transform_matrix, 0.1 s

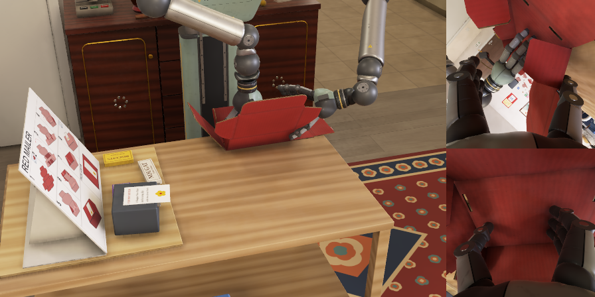R 480 -16 20, 1 1 -100, 0 100 1, 97, tips 0 -58 145, 23 56 147, 0 57 147, -23 56 147. L 521 103 92, -33 -90 -30, 76 -6 -65, 126, tips 0 80 143, 23 -75 146, 0 -76 146, -23 -75 146. Base. Camera 2059 -471 934, -84 20 -51, 24 97 -2
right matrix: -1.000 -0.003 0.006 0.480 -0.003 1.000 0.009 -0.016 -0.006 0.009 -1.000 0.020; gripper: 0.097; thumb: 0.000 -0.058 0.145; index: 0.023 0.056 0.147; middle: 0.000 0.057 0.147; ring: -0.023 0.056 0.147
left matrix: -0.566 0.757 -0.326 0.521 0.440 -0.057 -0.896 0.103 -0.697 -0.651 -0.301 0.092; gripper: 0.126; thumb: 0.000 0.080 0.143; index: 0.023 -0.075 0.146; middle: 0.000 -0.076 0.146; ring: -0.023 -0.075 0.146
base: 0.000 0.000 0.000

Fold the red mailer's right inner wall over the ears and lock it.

right matrix: -1.000 -0.001 0.007 0.479 -0.001 1.000 0.007 -0.018 -0.007 0.007 -1.000 0.010; gripper: 0.082; thumb: 0.000 -0.055 0.145; index: 0.023 0.057 0.147; middle: 0.000 0.054 0.148
left matrix: -0.400 0.852 -0.339 0.507 0.468 -0.128 -0.875 0.107 -0.788 -0.508 -0.347 0.085; thumb: 0.000 0.076 0.144; index: 0.023 -0.076 0.145; middle: 0.000 -0.077 0.145; ring: -0.023 -0.076 0.145
